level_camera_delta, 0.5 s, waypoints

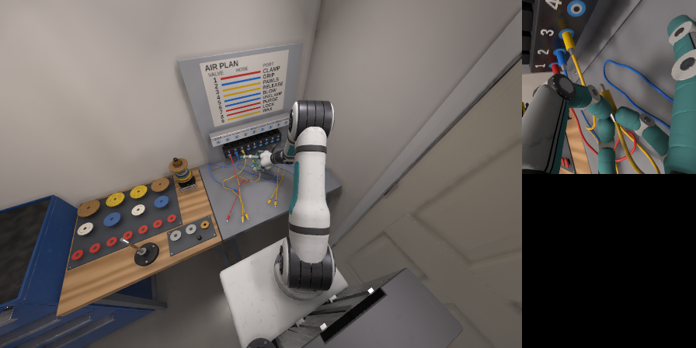R -40 743 711, -72 59 37, 9 61 -79, 8, tips 0 -9 129, 89 -29 145, 10 10 132, -10 8 132, -89 -28 145. Base. Camera 820, 0 77 64, 100 0 0

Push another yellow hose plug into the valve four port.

R483498555494520513492t500501500i501500499m495497497r505498498l500500500 B500500500
